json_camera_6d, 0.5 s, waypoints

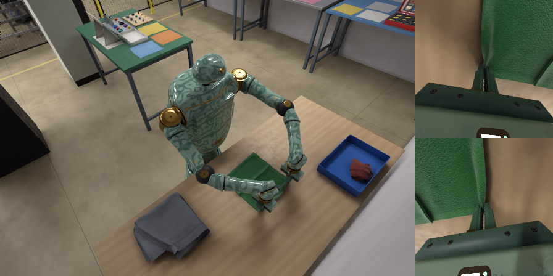R 281 364 1190, 5 65 76, 69 53 -49, 6. L 452 237 1290, 6 64 76, -67 -54 51, 4. Base. Camera 1975, -6 -66 -75
{"right": {"position": [0.281, 0.364, 1.190], "rotation": [0.720, -0.547, 0.427, 0.692, 0.526, -0.495], "gripper": 0.006}, "left": {"position": [0.452, 0.237, 1.290], "rotation": [-0.741, 0.541, -0.399, -0.670, -0.544, 0.506], "gripper": 0.004}, "base": [0.000, 0.000, 0.000]}

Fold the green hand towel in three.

{"right": {"position": [0.254, 0.303, 1.159], "rotation": [0.720, -0.545, 0.430, 0.688, 0.477, -0.547], "gripper": 0.007}, "left": {"position": [0.427, 0.176, 1.258], "rotation": [-0.740, 0.539, -0.401, -0.664, -0.497, 0.558], "gripper": 0.000}, "base": [0.000, 0.000, 0.000]}
